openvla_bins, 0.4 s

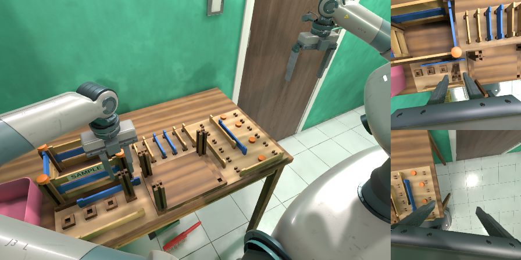R 433 -216 899, -1 74 68, 98 -12 15, 128. L -222 123 678, -1 73 68, 89 -30 34, 46. Camera 713, 1 -73 -68

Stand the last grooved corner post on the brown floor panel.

128 128 128 128 128 128 255 127 159 157 128 128 128 91
